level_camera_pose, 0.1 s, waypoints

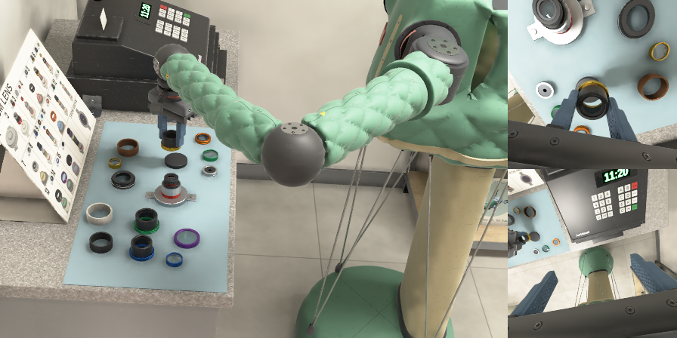R -61 742 1957, 0 100 0, 4 0 100, 110. L -114 1128 1615, 0 100 0, -83 0 56, 42. Camera 1214, 5 60 80, 100 -8 0
R485686739500600500504500600110 L471782654500600500417500556042

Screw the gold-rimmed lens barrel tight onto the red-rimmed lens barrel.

L474778629500600500400500496037
